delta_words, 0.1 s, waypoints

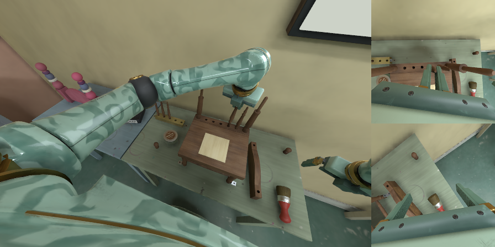R 490 457 125, 23 94 25, 73 1 -68, 110. L 205 341 360, 24 91 33, 81 0 -59, 11. Base. Head 21 52. Camera 648, 0 79 62, 100 0 0

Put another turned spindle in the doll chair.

R right 0 L down 8 ccw 1 close 11 B500500500
